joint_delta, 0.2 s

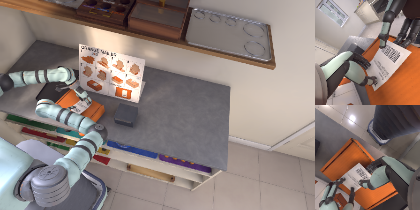R joints 63 7 -74 97 76 -124 -41, 402 73 967, 90 -4 -43, -43 1 -90, 23, tips 13 22 104, 17 57 105, 4 58 104. L joints 58 38 -58 79 115 -72 -32, 485 66 947, 1 0 -100, 4 100 0, 34, tips 13 -17 104, 18 -64 105, 3 -63 105. Torso joints 341. Base. Camera 62 -539 1967, 51 17 -84, 45 -89 9

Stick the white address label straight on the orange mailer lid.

R500500497500498500500502t500500500i500500500m500505501 L496496498492499501493499t499497500i500499501m500497501
